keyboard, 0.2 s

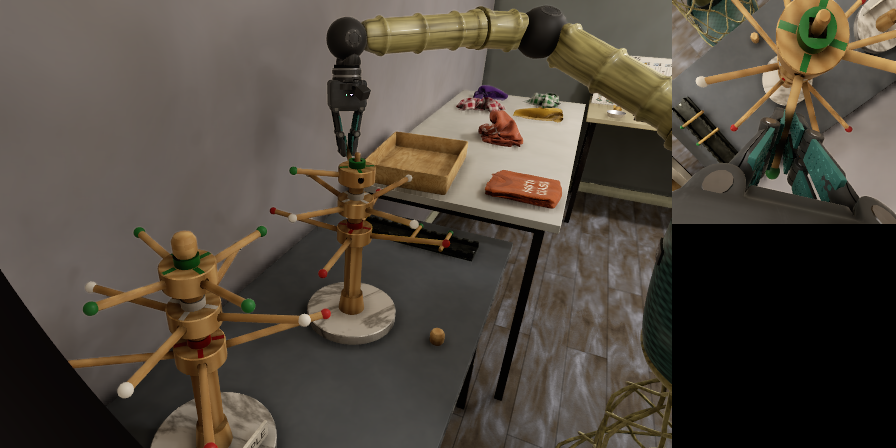R 31 359 1047, 3 99 -15, -99 0 -17, 10. Camera 756, 1 47 88, 100 -2 0

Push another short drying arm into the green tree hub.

> s7 x10
